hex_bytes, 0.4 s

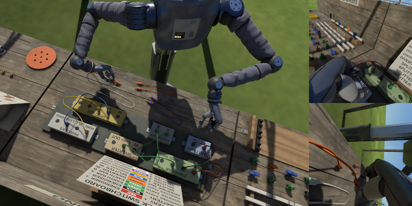R -176 980 605, 51 73 -46, 67 0 74, 1, tips 15 37 124, 16 61 125, 7 45 63, -10 43 56, -22 42 51. L 321 856 276, -51 70 -50, -72 -2 70, 16, tips 15 -25 124, 15 -69 125, 7 -43 74, -10 -40 66, -22 -39 60. Base. Camera 1081, 8 90 43, 100 -9 0

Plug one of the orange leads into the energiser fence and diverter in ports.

59B8BC787925AB4987FFF8008008008008008008008008008008008008008008007949B282B7587DA8A9D3E800800800800800800800800800800800800800800800800800800
